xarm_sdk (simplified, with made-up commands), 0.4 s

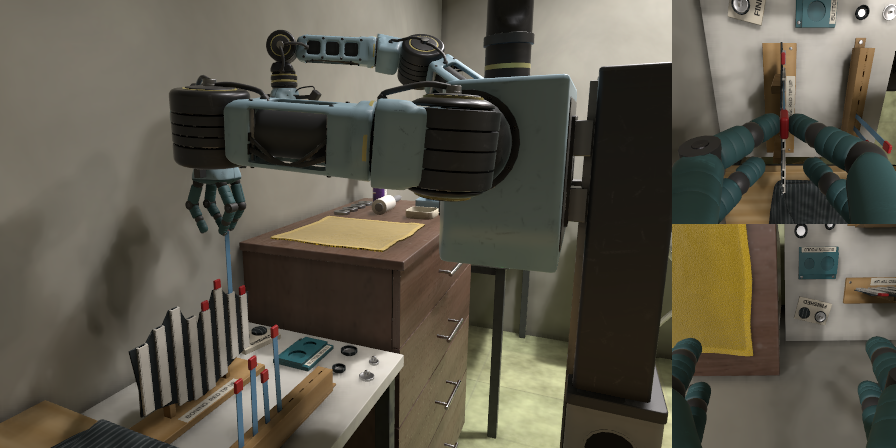R 564 -217 394, 0 0 -100, 0 100 0, 112, tips 19 -66 131, 19 66 131, -19 66 131, -19 -66 131. L 543 54 268, 0 0 -100, -100 1 0, 3, tips 19 9 131, 19 -9 131, -19 -22 131, -19 23 131. Base. Camera -53 731 449, 45 -87 -21, -89 -46 -2
right.set_servo_cartesian([564.3, -217.0, 393.5, -179.9, -0.1, 180.0])
right.set_gripper_position(850)
right.move_thumb(18.6, -65.9, 131.2)
right.move_index(18.6, 65.7, 131.2)
right.move_middle(-18.6, 65.7, 131.2)
right.move_ring(-18.6, -65.7, 131.2)
left.set_servo_cartesian([543.1, 53.8, 267.8, -180.0, 0.1, -90.3])
left.set_gripper_position(20)
left.move_thumb(18.6, 9.5, 131.0)
left.move_index(18.6, -9.4, 130.9)
left.move_middle(-18.6, -22.2, 131.1)
left.move_ring(-18.6, 23.0, 131.3)
base.move(0.0, 0.0, 0.0)

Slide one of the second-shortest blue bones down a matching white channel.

right.set_servo_cartesian([564.5, -217.3, 393.4, -180.0, -0.1, 179.9])
left.set_servo_cartesian([544.2, 54.0, 237.6, -179.9, 0.1, -90.3])
left.set_gripper_position(0)
left.move_thumb(18.6, 6.8, 130.1)
left.move_index(18.6, -4.5, 129.0)
left.move_middle(-18.6, -22.1, 131.1)
left.move_ring(-18.6, 23.0, 131.2)
base.move(-0.1, -0.1, 0.0)
